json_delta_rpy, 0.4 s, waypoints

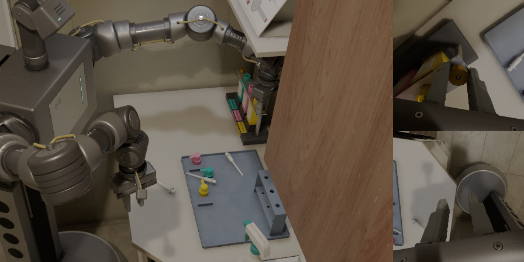R 400 -204 275, 0 0 -100, -68 -73 0, 28. L 657 443 162, 0 0 -100, -39 -92 0, 25. Base. Camera 718 -1014 1327, -15 73 -67, 97 25 6

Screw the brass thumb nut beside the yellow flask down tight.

{"right": {"position": {"x": 0.2, "y": 0.2, "z": -0.2}, "rotation": {"roll": -0.1, "pitch": -0.1, "yaw": 0.0}}, "left": {"position": {"x": 0.7, "y": 0.6, "z": -0.2}, "rotation": {"roll": 0.0, "pitch": 0.0, "yaw": -54.2}, "grip": 0.00}, "base": {"forward": -0.1, "left": 0.0, "turn_left": 0.0}}
